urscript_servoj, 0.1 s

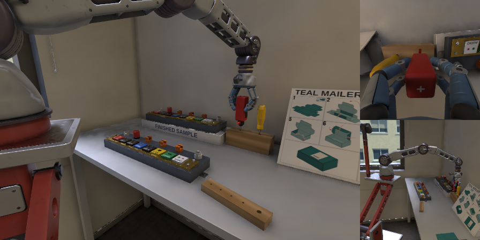R joints 79 67 47 0 66 -104, 367 -753 177, 1 0 -100, 91 41 1, 34, tips 19 -24 145, 18 26 146, -18 25 146, -18 -24 145. Torso joints 513. Camera -221 -188 324, 88 -39 -25, -41 -91 -1
servoj([1.3852, 1.1665, 0.8184, 0.0079, 1.1538, -1.8157])
rq_move(185)
set_thumb([0.019, -0.024, 0.145])
set_index([0.018, 0.026, 0.146])
set_middle([-0.018, 0.025, 0.146])
set_ring([-0.018, -0.024, 0.145])
set_torso([0.513])

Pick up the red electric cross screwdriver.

servoj([1.3856, 1.1342, 0.8084, 0.0073, 1.1961, -1.8156])
rq_move(215)
set_thumb([0.018, 0.012, 0.126])
set_index([0.018, -0.026, 0.112])
set_middle([-0.018, -0.027, 0.113])
set_ring([-0.018, 0.025, 0.115])
